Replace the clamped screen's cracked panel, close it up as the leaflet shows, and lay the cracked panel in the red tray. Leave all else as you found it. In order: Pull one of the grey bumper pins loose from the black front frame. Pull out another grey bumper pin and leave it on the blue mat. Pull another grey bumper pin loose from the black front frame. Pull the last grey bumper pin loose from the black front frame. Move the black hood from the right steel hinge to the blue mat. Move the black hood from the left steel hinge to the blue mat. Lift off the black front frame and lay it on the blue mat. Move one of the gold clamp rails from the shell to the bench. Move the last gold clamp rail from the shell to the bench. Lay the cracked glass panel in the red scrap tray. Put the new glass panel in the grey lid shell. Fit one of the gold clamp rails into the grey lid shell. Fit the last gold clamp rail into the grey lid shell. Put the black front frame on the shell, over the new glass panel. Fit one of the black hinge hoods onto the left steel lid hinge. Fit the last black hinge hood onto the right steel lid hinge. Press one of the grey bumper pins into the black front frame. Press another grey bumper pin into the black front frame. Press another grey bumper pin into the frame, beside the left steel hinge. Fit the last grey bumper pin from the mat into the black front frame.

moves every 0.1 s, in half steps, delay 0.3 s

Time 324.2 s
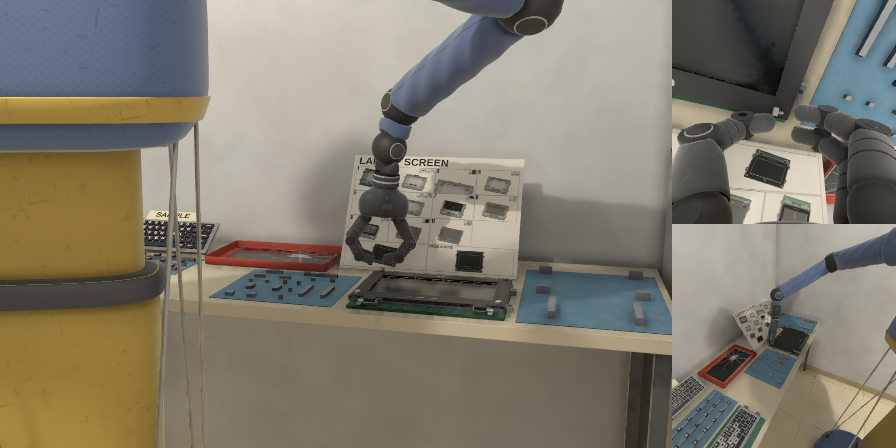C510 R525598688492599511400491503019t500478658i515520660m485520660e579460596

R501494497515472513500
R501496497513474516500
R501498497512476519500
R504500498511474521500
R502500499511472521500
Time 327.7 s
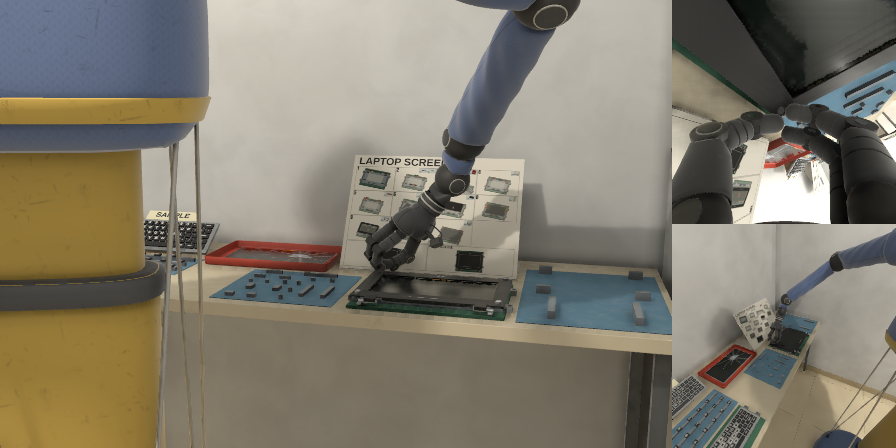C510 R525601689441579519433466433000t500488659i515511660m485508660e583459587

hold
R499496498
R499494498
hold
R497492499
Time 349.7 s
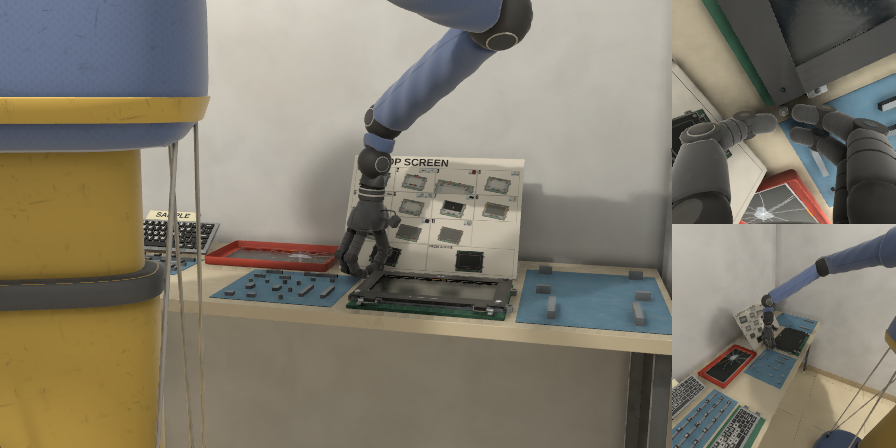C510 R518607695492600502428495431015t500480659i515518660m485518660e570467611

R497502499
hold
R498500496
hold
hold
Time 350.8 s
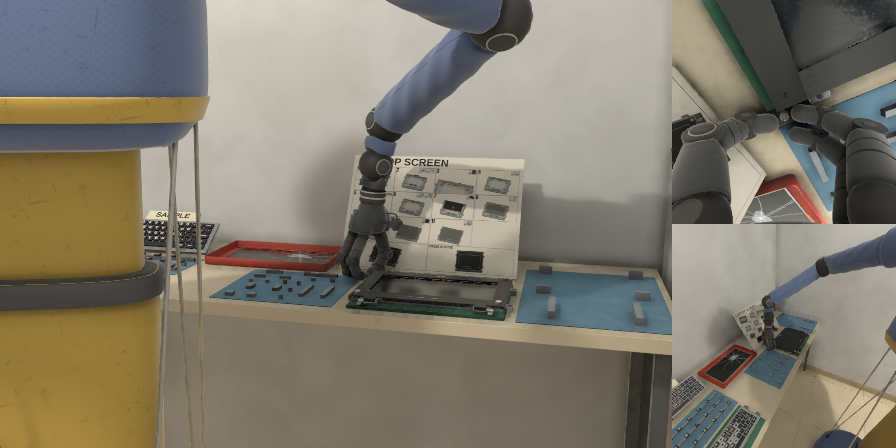C510 R518609694492600502429495430011t500483658i515516660m485515660e569467611

Rt500503500i500496500m500496500
Rt500499500i500500501m500501500
Rt500501499i500499499m500500499
hold
Rt500502499i500498499m500498500
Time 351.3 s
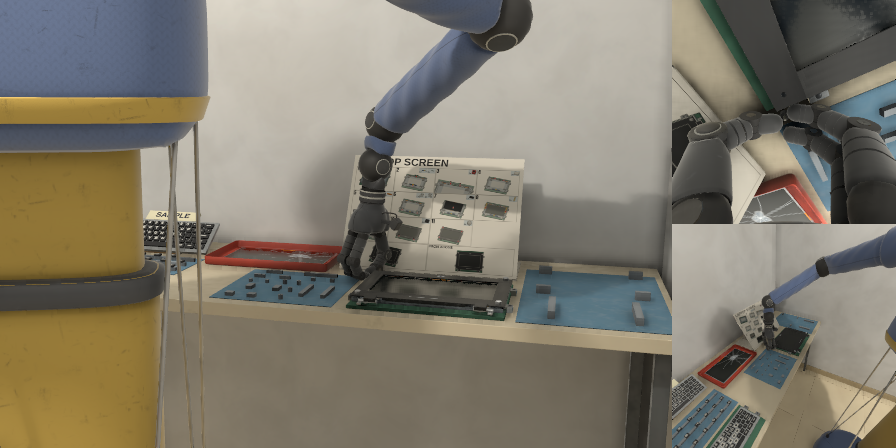C510 R518609694492600502429495430002t500487659i515513660m485509660e569467611

Rm500499500
R499494498
R499492498
R499490498
R497488499
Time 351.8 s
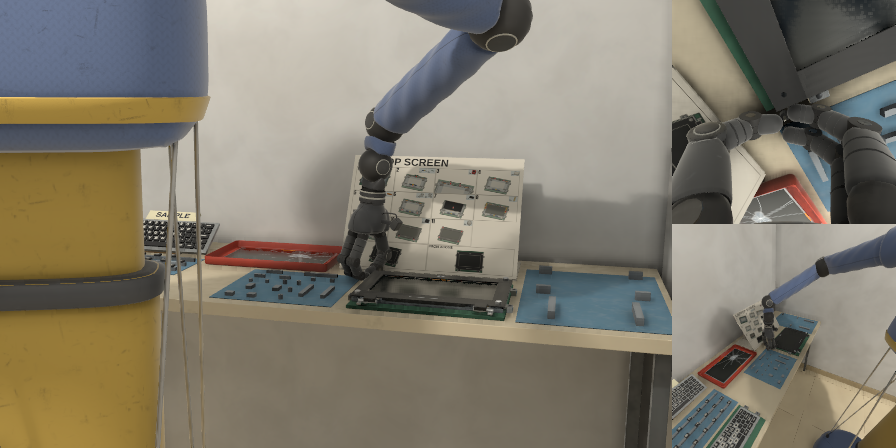C510 R518609694492600501429495430002t500487658i515513660m485509659e569467611

R497484499
R499482498
R499480498
R499478498
R499476498
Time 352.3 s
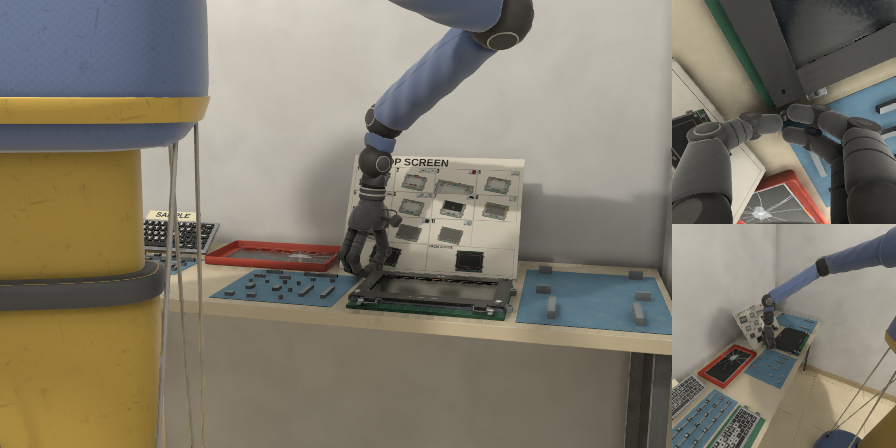C510 R518607695492600502429495430002t500487658i515513660m485509659e570467611

R499476498
R497478499
R497484499
hold
hold
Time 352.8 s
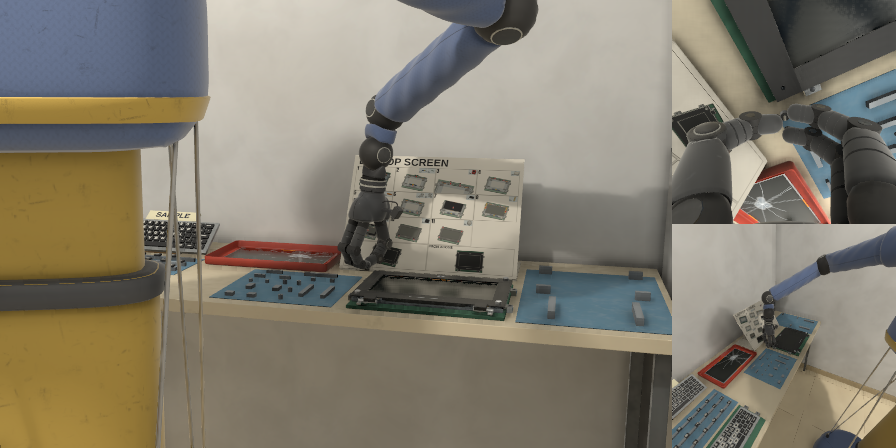C510 R518602694492600502429495430002t500487658i515513660m485509659e571464610

hold
R497494497500502500500
R497492497500508500500
R499490498501516497500
R499488498499522498500
R500486496500524500500
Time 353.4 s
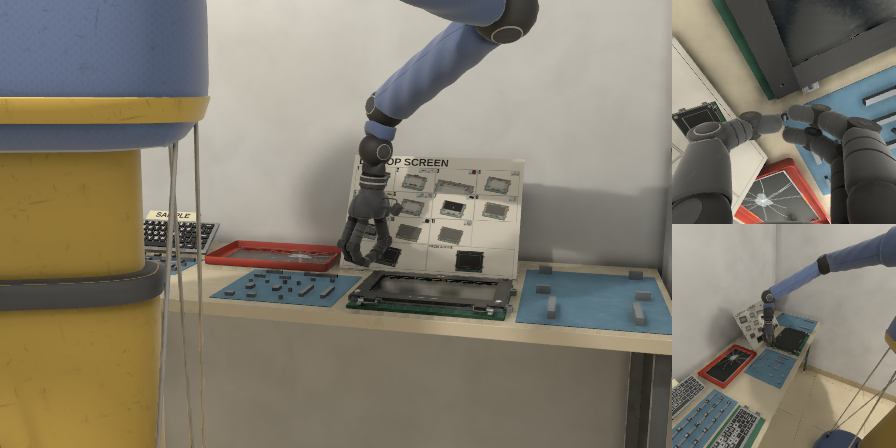C510 R518600694492600502428495431002t500487658i515513660m485509659e571464609

R504488494500524500500e506492493
R508492492500528500500
R508494494500532500500
R510498489500536500500
R512496488500538500500
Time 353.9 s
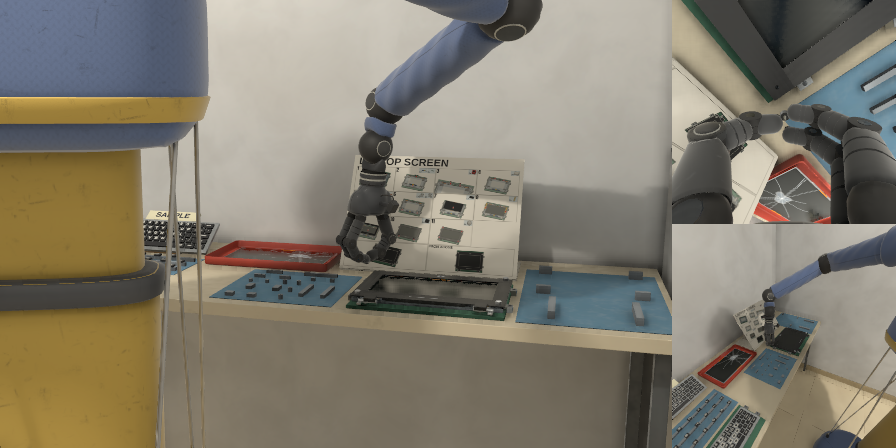C510 R519598694493600503415496447002t500487658i515513660m485509659e573463608

R514496487500538500500
R514498487500538500500
R514498487500538500500
R514496487500538500500
R514496487500536500500
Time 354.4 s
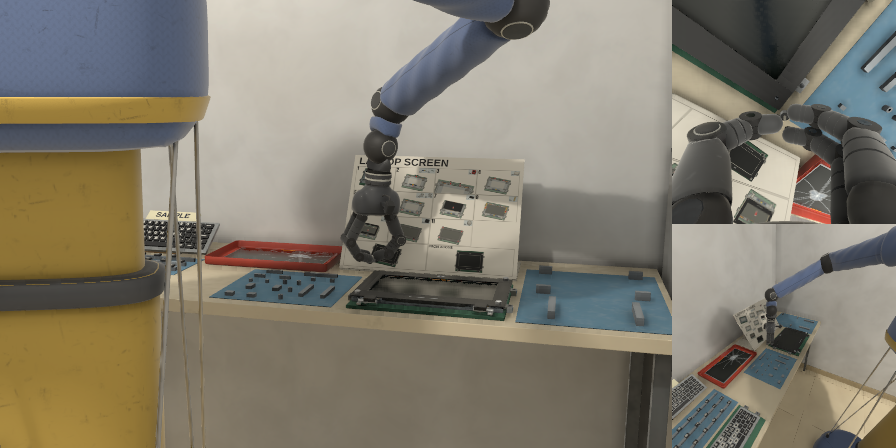C510 R522598692494600505404496474002t500487658i515513660m485509659e575462604

R514498487500536500500
R514498487502538499500
R514498487502538499500
R514498487500538500500
R515496489500538500500e504496494
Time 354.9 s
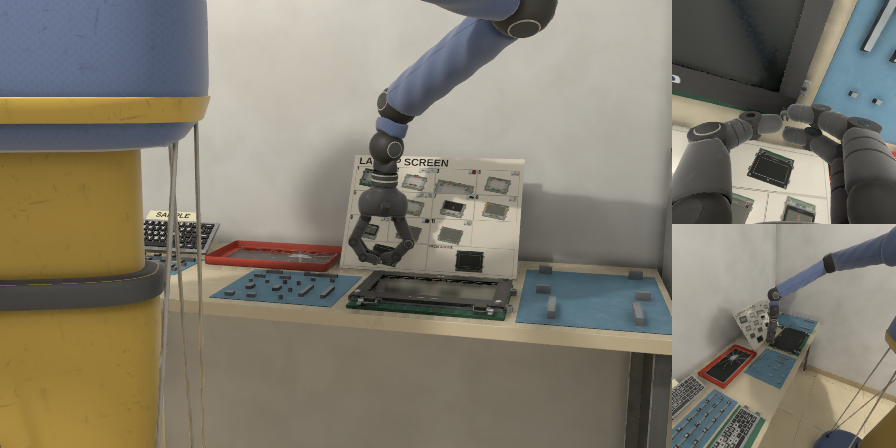C510 R526598689496600507401496511002t500487658i515513660m485509659e577462600

R515496489500536500500e503494497
R515496489500536500500
R514498487500538500500
R514498487500538500500
R514496487500536500500
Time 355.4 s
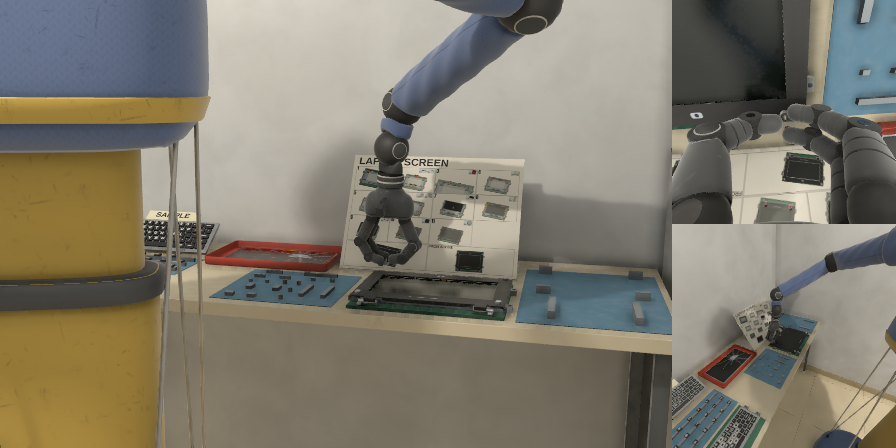C510 R531598687499600508410496544002t500487658i515513660m485509659e578460597

R512498488500536500500
R509498492500532500500
R505498496500524500500
R503502497500514500500
R502506495
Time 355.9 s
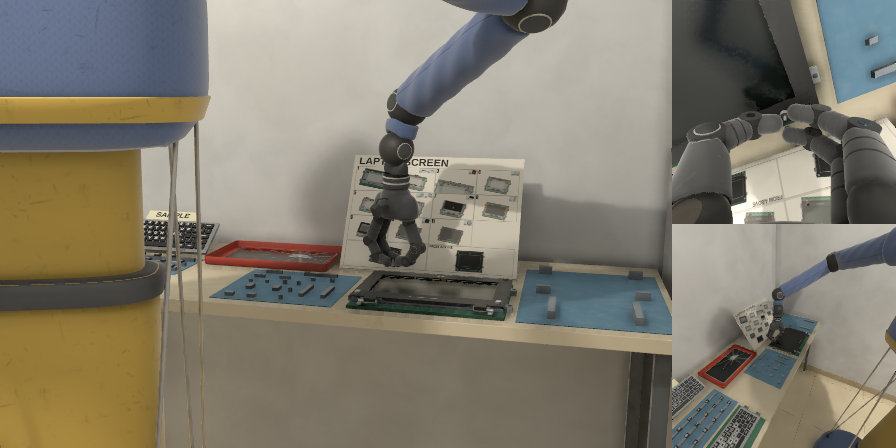C510 R534599684501600508428496569002t500487658i515513660m485509659e580460595

R502504495
hold
hold
hold
R499502498
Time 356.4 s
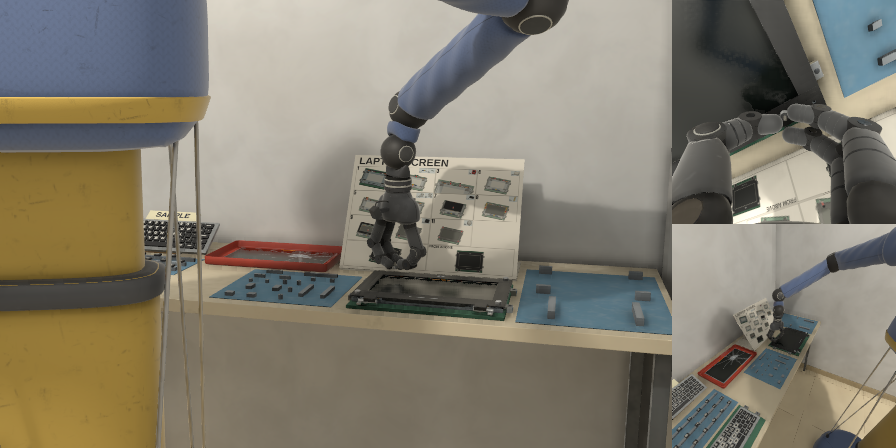C510 R536600683502600508436495577002t500487658i515513660m485509659e580461594

R499506498
R497508497
R497506497
R497504499
R499502498
R499500498
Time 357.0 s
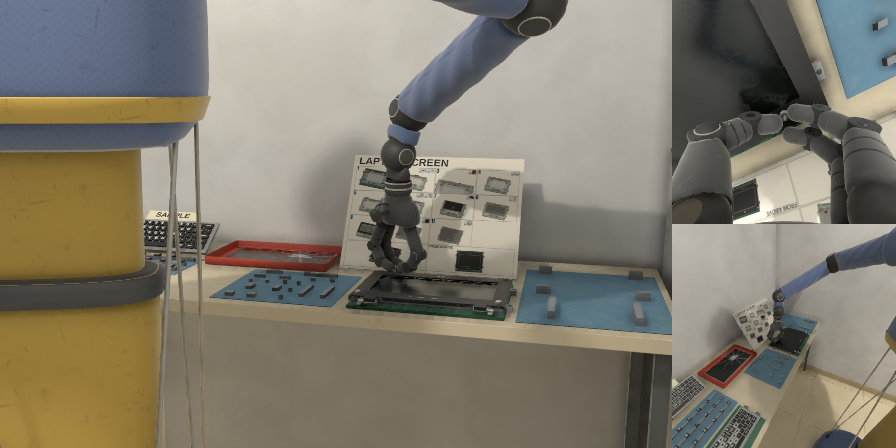C510 R536602683502600508436496577002t500487658i515513660m485509659e579461594

R499500498
R497500499
hold
hold
Rt500501500
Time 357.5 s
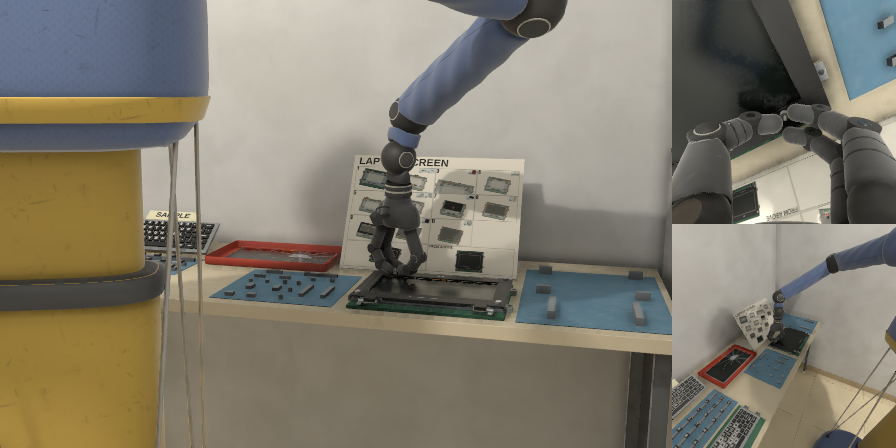C510 R536603683502600508436496577002t500487658i515513660m485509659e579462595

Rt500500501i500500501
Rt500498500i500502500m500502500
Rt500497500i500503500m500503500
Rt500495500i500505500m500505500
Rt500491501i500509500m500510500
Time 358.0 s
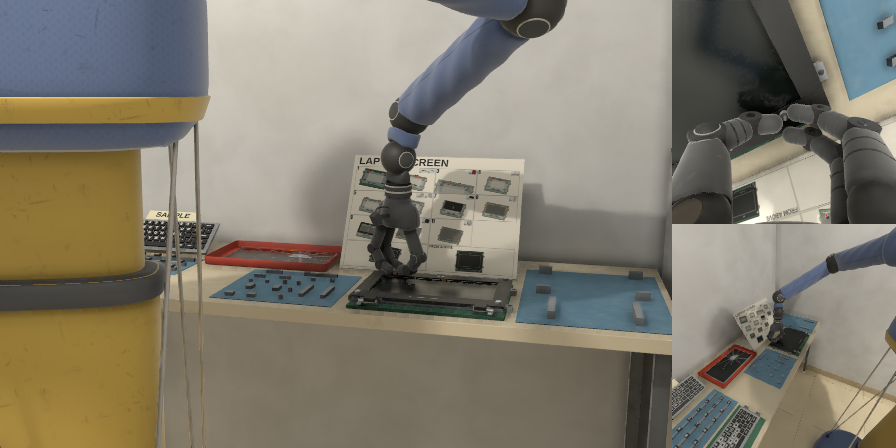C510 R536603683502600508436496577002t500487658i515513660m485509659e579462595

Rt500485501i500514501m500513501
Rt500485502i500514501
Rt500488502i500507501m500506501
Rt500492501i500503500
Rt500491501i500498500
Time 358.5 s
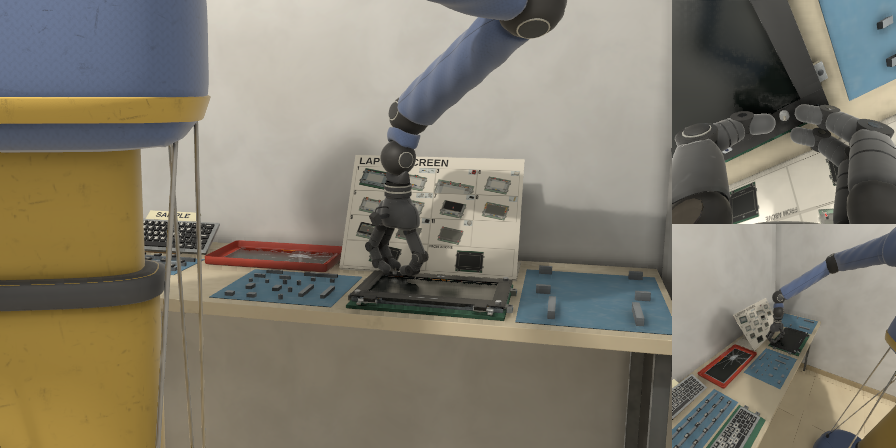C510 R536603683502600508436496577025t500475658i515524660m485521660e579462595

Rt500503501i500497500
Rt500498502i500499499m500499499
Rt500499501i500499499
R497498499t500501500i500497500
R499494498
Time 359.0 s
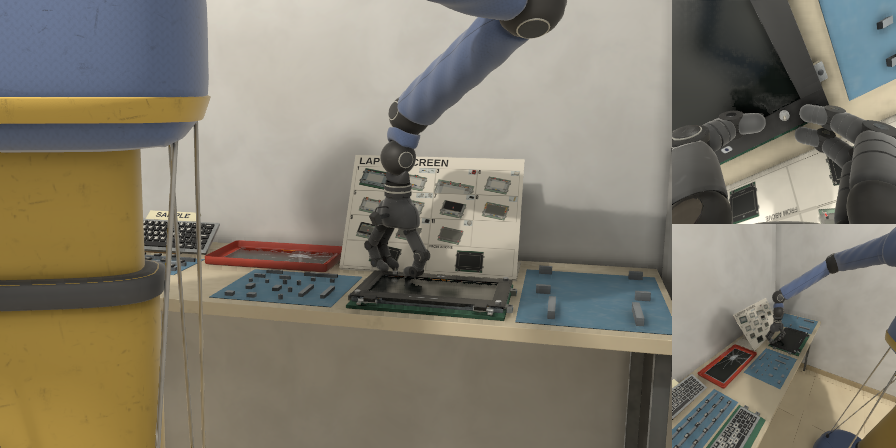C510 R536603683502600507436496577036t500468658i515527660m485525660e579462595

R494492496
R487490495
R483492496
R488494498t500504501i500501501m500501501
R494496501
Rt500503500i500501500
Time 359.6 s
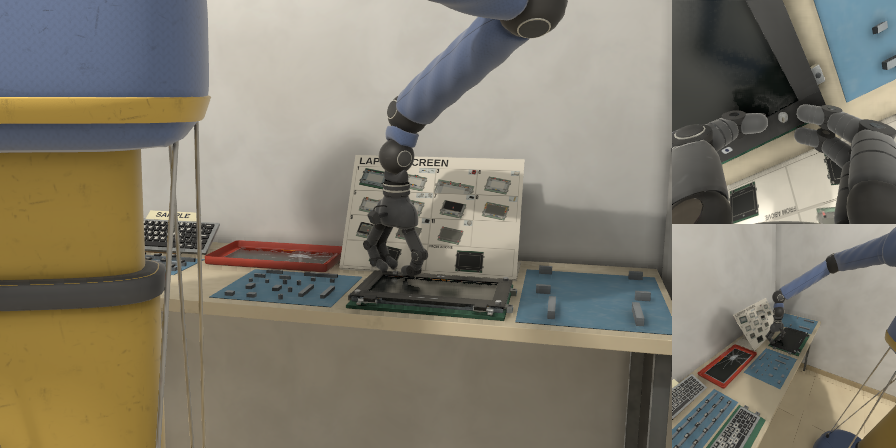C510 R535603683502600508436495577033t500469658i515524660m485524659e579462595

Rm500501500
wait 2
R496498500
R493500503
R492498506
R493496505
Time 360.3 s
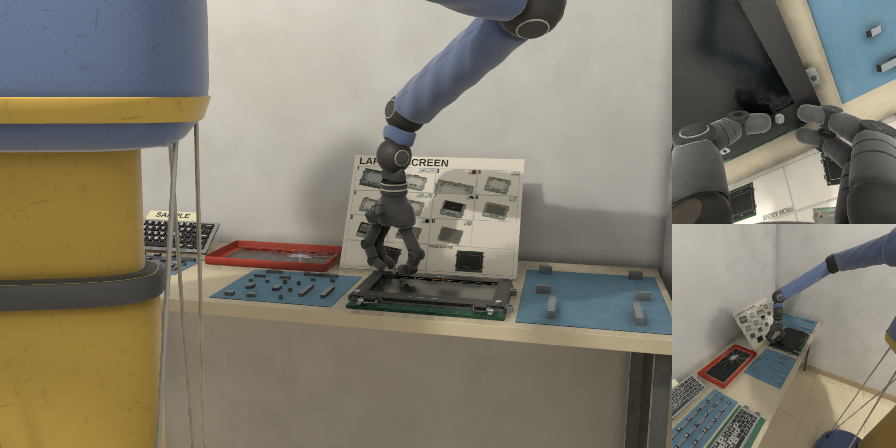C510 R534602683502600508436495577030t500473659i515525660m485525660e579462595

R495494502
R494492501
R494490501
R495490502
R495490504
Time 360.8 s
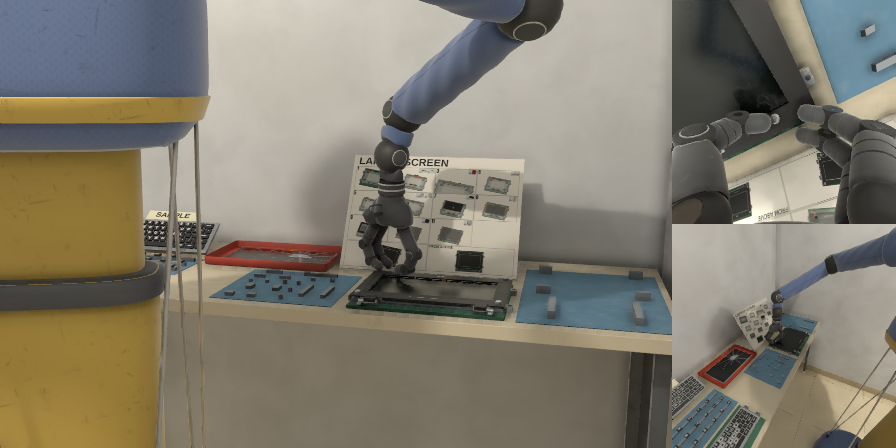C510 R532602685502600508436496577030t500473659i515525660m485526660e578463596

R493490505
R493492503
R493492503
R493494505
R493494505
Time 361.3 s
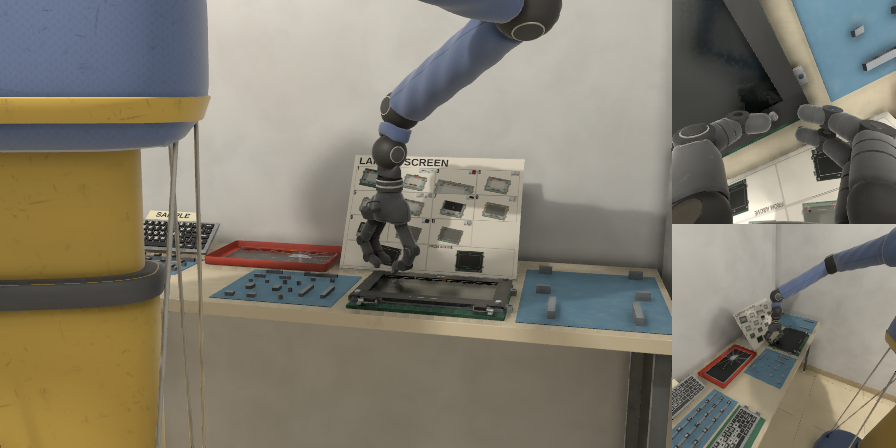C510 R531601686502600508436495577030t500473659i515525660m485526660e578463597

R493496503
hold
R497494499
R500490496
R504490489
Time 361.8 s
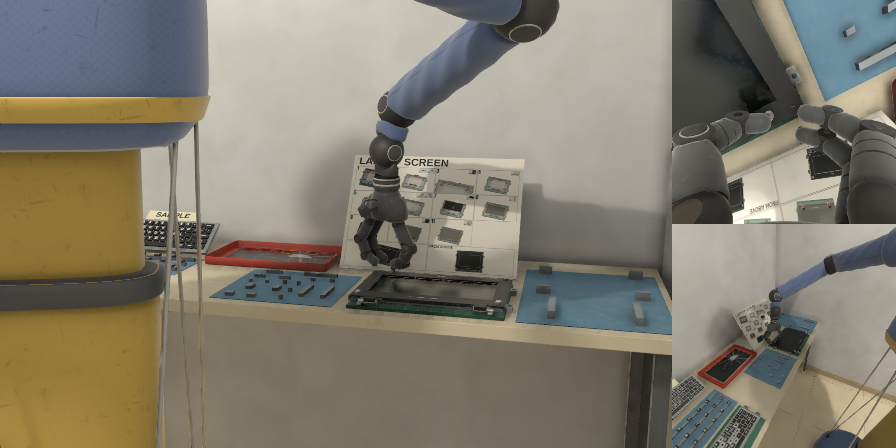C510 R530600688502600508436495577030t500473659i515525660m485526660e577464598

R509492485
R508494488
hold
hold
R497498499
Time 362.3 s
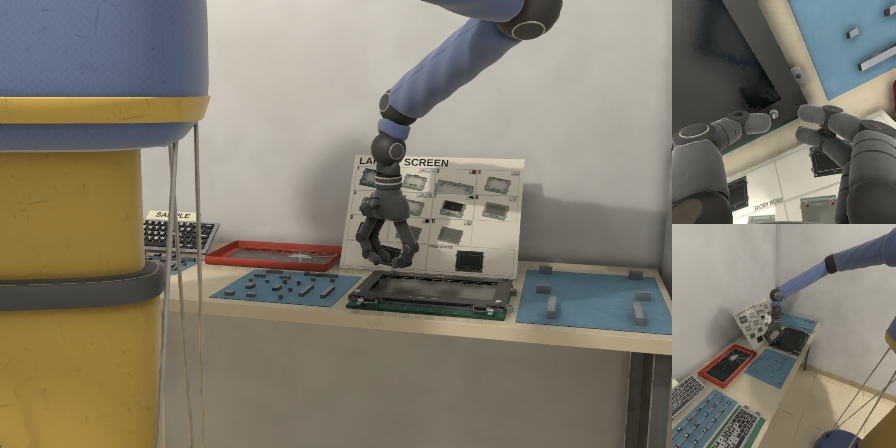C510 R531599686502600508436495577030t500473659i515525660m485526660e578463597

R499498498
R504504498
R506510499
R504514498
R499512498
R497508499
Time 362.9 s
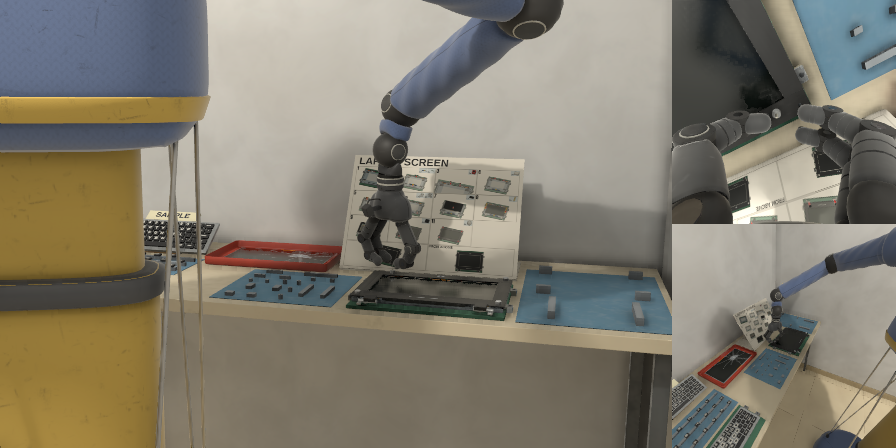C510 R532600686502600508436496577030t500473659i515525660m485526660e578463597

R496502502
R496498502
R496496500e497498508
R496494500
R494492501
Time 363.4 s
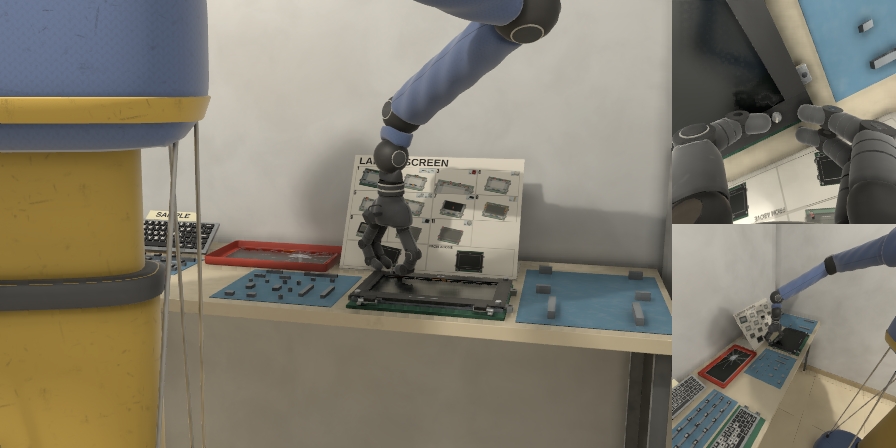C510 R532603686502600508436496577030t500473659i515525660m485526660e577464597

R496494500
R496494500
R495492502
R493490503
R493490503
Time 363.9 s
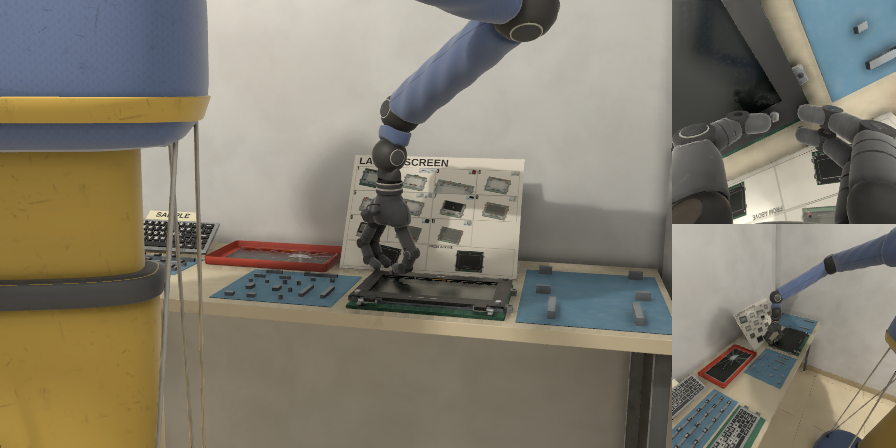C510 R531602687502600508436496577030t500473659i515525660m485526660e577464598

R494492501
R496494500
hold
hold
hold
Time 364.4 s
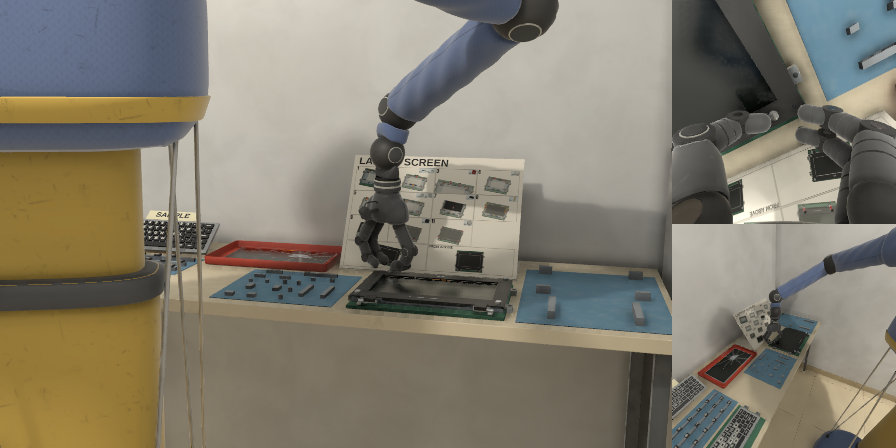C510 R530601688502600508436495577030t500473659i515525660m485526660e577464599

R497496499
R496494500
hold
R497494499
R498494501
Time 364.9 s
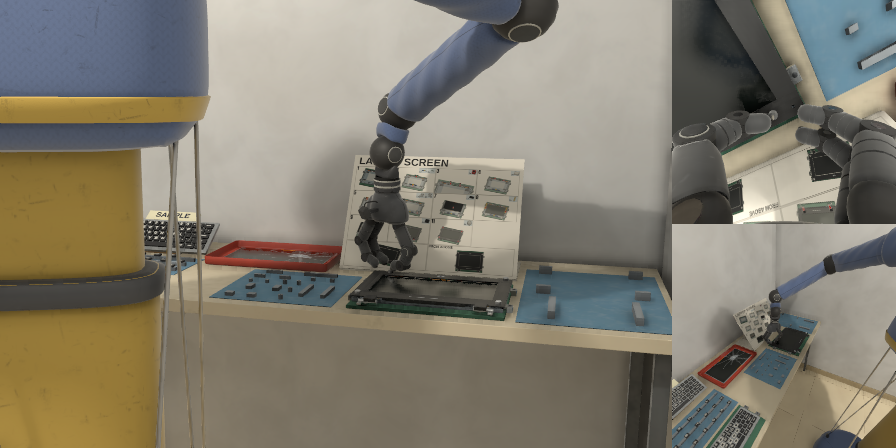C510 R530601688502600508436495577030t500473659i515525660m485526660e577464599

R496494502
hold
R497496499
R497496499
hold
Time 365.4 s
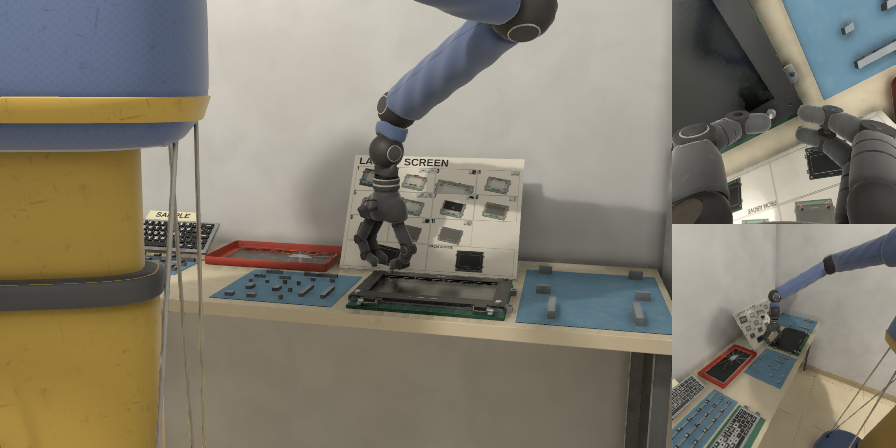C510 R530600689502600508436495577030t500473659i515525660m485526660e577464599

hold
hold
R498498496
hold
R497498497
R496496500
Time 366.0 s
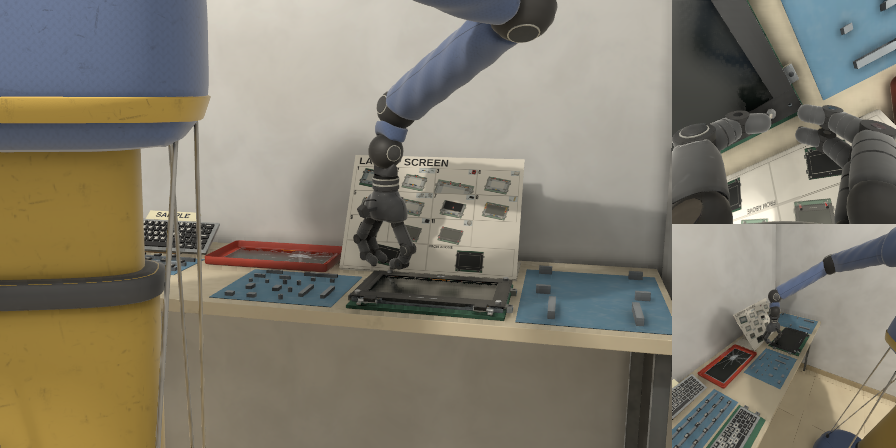C510 R530600689502600508436495577030t500473659i515525660m485526660e576464600

R496494500
R496492500
R494494501
R495494502
R493496503
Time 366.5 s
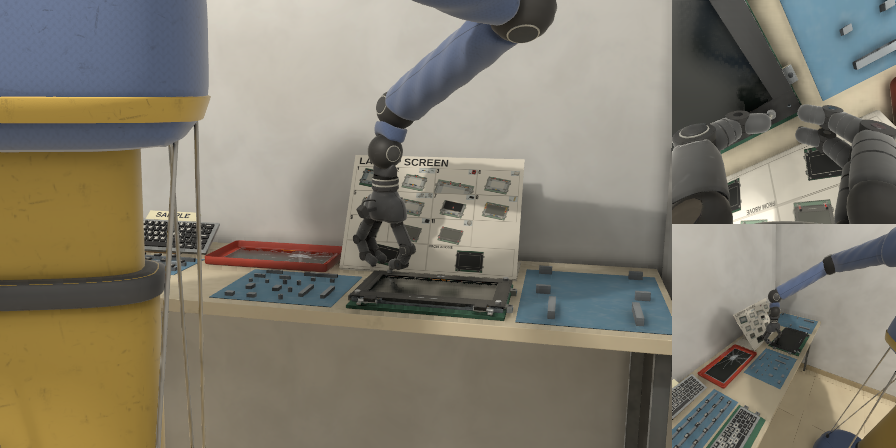C510 R529600689502600508436495577030t500473659i515525660m485526660e576464600

R491496504
R491498504
R491496504
R491496504
R491496504
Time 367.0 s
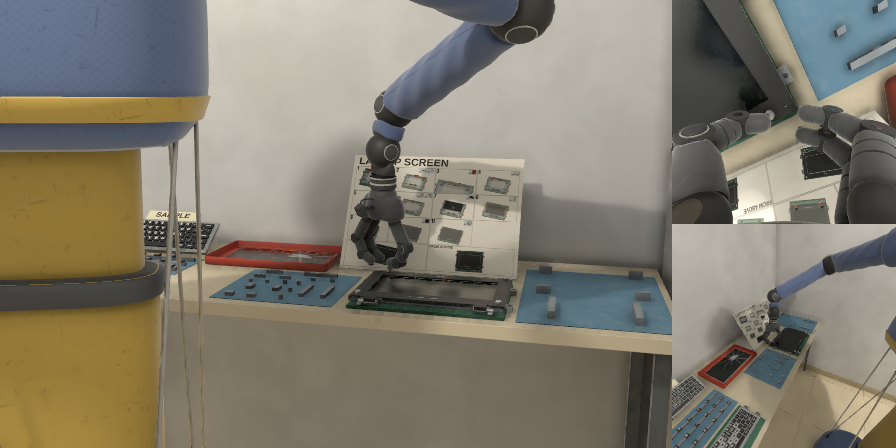C510 R528600690502600508436495577030t500473659i515525660m485526660e576464601

R493496503
R495496502
R496494500
R498490496
R507488491
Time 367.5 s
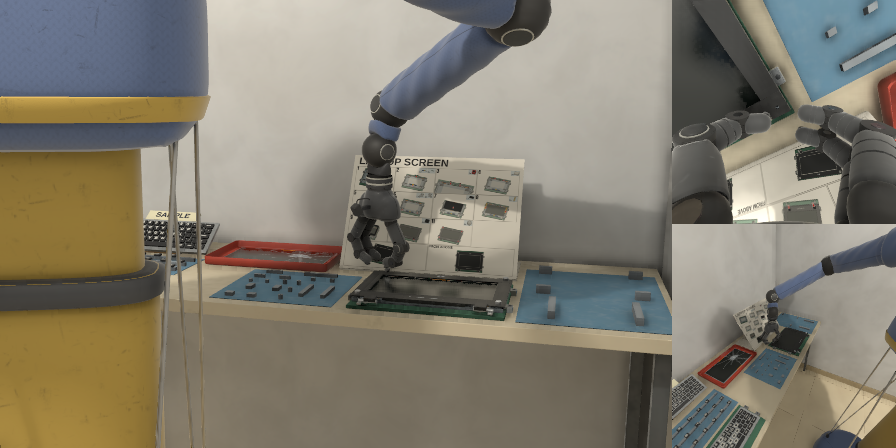C510 R526600691502600508436495577030t500473659i515525660m485526660e575465602

R514490487
R510494489
hold
R497498497
hold
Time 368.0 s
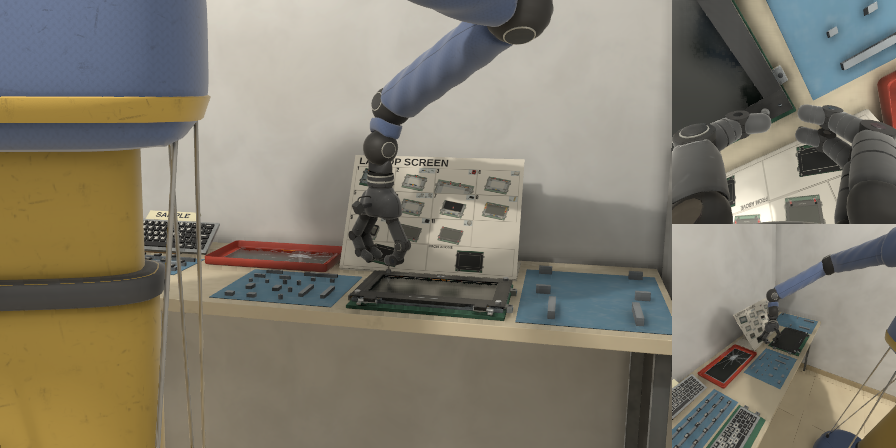C510 R527599691502600508436495577030t500473659i515525660m485526660e576464601

R497498497500498500500
R498496495500486500500
R499496492500474500500
R499498492502468499500
R497498493502466499500
R499498492500464500500
